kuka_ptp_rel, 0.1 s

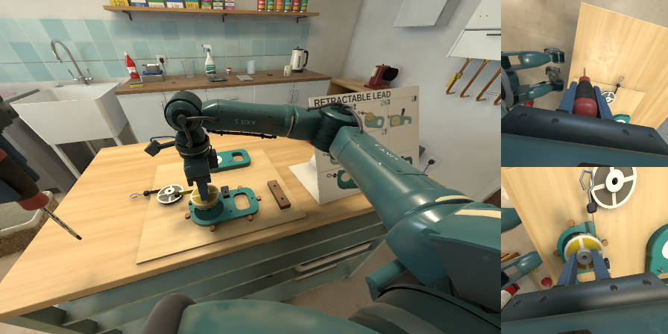R joints 91 21 -81 97 -88 98 -8, 436 -35 75, -1 1 -100, 100 -10 -1, 27. L joints 147 44 -122 106 -51 92 136, 386 207 234, 0 1 -100, 99 -10 0, 29. Torso joints 305. Base. Camera 109 -33 395, 73 -30 -62, -38 -93 0

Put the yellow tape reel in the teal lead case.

R: PTP_REL {A1 -0.14, A2 0.28, A3 -0.02, A4 1.02, A5 -0.01, A6 -0.10, A7 0.72}
R: GRIP(0.2)
L: PTP_REL {A1 0.06, A2 0.02, A3 0.02, A4 0.06, A5 0.02, A6 0.01, A7 0.05}
L: GRIP(0.4)
